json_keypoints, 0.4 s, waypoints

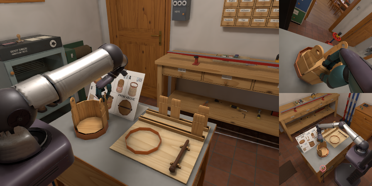R 570 199 173, -5 4 -100, -89 46 7, 4, tips 15 37 124, 23 56 125, 6 55 125, -10 43 56, -22 42 51. Base. Camera -78 -475 669, 74 49 -46, 54 -84 -3
{"arm": {"points": [576.2, 194.4, 292.8, 580.3, 193.9, 172.3, 559.0, 204.8, 173.9], "thumb": [15.3, 36.7, 123.8], "index": [23.3, 56.1, 124.9], "middle": [5.8, 55.3, 125.2], "ring": [-10.2, 42.9, 55.6], "little": [-22.1, 42.2, 51.1]}, "base": [0.0, 0.0, 0.000]}

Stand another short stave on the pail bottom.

{"arm": {"points": [567.8, 198.5, 288.3, 567.8, 200.6, 167.9, 549.9, 209.5, 169.7], "thumb": [16.3, 51.7, 117.7], "index": [22.5, 48.3, 122.2], "middle": [5.4, 47.4, 121.4], "ring": [-10.4, 43.1, 55.2], "little": [-21.7, 42.2, 51.2]}, "base": [0.1, 0.2, 0.000]}
